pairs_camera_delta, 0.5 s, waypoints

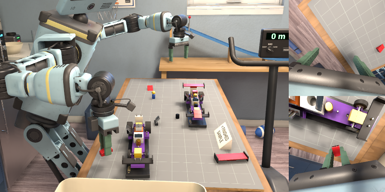R -119 164 927, 2 94 34, 49 28 -82, 21. L 199 -223 1750, 2 94 34, -78 23 -59, 110. Base. Camera 528, -1 -94 -34

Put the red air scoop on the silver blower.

R: position x=+32 y=-38 z=+28 rotation rx=+0.4 ry=+37.8 rz=+13.5 grip=-20 | L: position x=+0 y=+0 z=+0 | base forward=+0 left=+0 turn_left=+0.0
